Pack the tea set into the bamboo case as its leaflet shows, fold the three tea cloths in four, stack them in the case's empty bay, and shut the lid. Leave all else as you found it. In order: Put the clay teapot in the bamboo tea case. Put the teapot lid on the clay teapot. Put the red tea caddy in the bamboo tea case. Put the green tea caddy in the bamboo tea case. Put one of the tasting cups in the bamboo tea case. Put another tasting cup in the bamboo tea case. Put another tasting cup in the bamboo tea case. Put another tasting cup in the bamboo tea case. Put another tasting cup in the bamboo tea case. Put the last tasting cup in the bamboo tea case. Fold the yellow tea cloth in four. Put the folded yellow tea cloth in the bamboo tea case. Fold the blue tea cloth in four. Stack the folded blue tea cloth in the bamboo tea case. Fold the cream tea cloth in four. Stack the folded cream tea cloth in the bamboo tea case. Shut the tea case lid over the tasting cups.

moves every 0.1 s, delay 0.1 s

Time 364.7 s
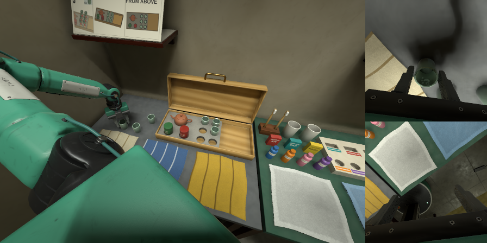C546 R633582265500600500574500433110e646541174 L413648392500600500586500551048e375535330 E543546

hold
L500500499500500500497
hold
L500500499500500500497
hold
hold
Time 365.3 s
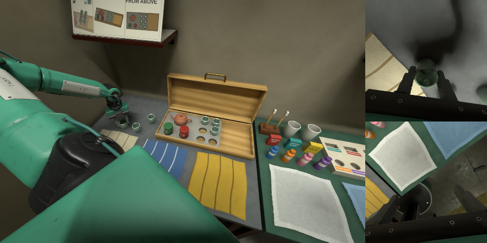C546 R633582265500600500574500433110e646541174 L413648393500600500586500551042e375536330 E543546

hold
L500493499
L500485499
L501474499e495492488
L502468498e494491485
L508467497
L516472495500501500500
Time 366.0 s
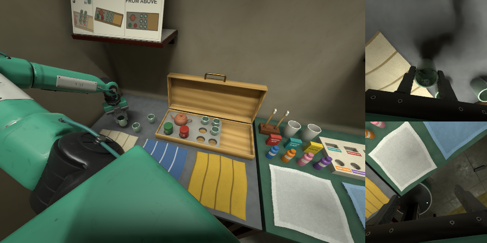C546 R633582265500600500574500433110e646541174 L413638392500600500586500551042e373532326 E543546

L528481492500502500500
L537489490500504500500
L543493488500504500500
L543493488500504500500
L544493488500504500500
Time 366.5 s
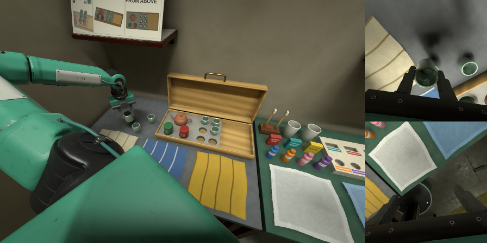C546 R633582265500600500574500433110e646541174 L428628389500600500588500548042e374532326 E543546

L544493488500504499500
L544493488500504499500
L543493488500504500500
L543494489500504500500
L544495490500504500500
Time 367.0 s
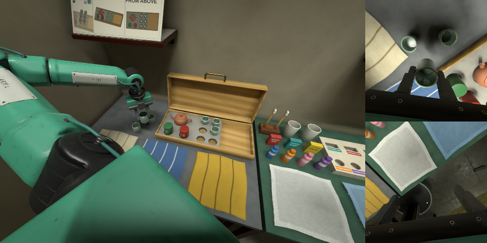C546 R633582265500600500574500433110e646541174 L451624383500600500591500541042e377540335 E543546

L545497492500505500500
L545499493500505500500
L545500494500505499500
L545500495500505499500
L545499494500505500500e534536527
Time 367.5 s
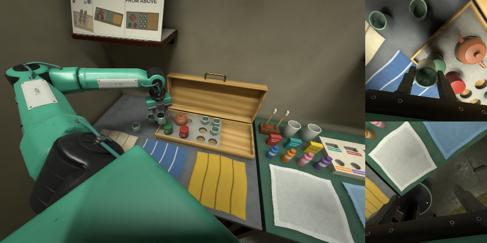C546 R633582265500600500574500433110e646541174 L475622379500600500594500534042e387558349 E543546

L545500494500505500500e538532526
L545499494501505500500
L545501495500505500500
L544504498500505499500
L544508501500504499500
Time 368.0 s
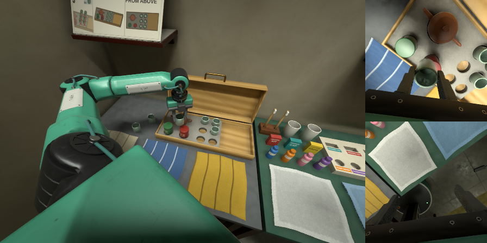C546 R633582265500600500574500433110e646541174 L498622377500600500597500525042e407575362 E543546

L543512504
L542514506501502500500
L539516507
L535517507500502500500
L525520505
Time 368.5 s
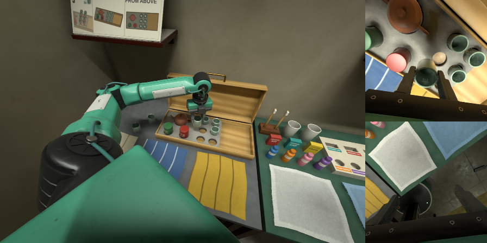C546 R633582265500600500574500433110e646541174 L519627379500600500598500521042e429586369 E543546

L515521503
L506519501
L503514501501500499500
L501508500
hold
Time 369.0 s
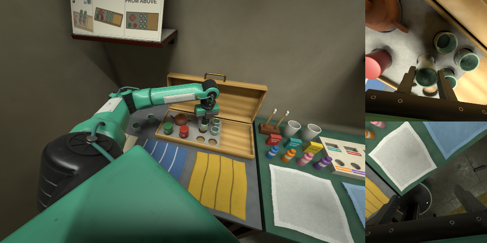C546 R633582265500600500574500433110e646541174 L529637381500600500598500520042e437591369 E543546

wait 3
L499500500
hold
hold
L499500499
hold
hold
L499502499
L499504499
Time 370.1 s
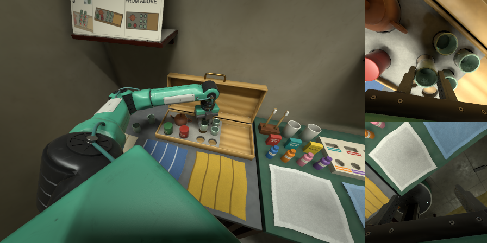C546 R633582265500600500574500433110e646541174 L529638381500600500598500520042e437592369 E543546

L499508498
L499510498
L499512499
L499513500
L499512499
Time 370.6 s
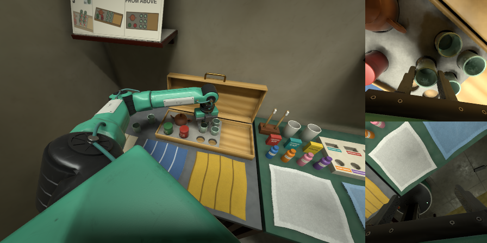C546 R633582265500600500574500433110e646541174 L528642381500600500598500520042e436593368 E543546

L499509498
L500505499
L500502499
hold
hold
L500501499500500500509
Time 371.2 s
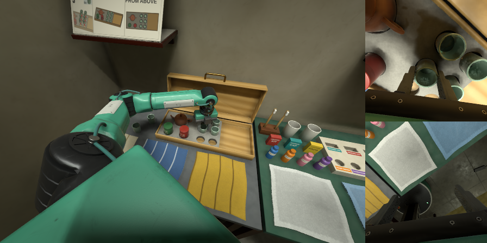C546 R633582265500600500574500433110e646541174 L528645381500600500598500519042e436594368 E543546

hold
hold
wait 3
L499493499
L499485499
L497476499
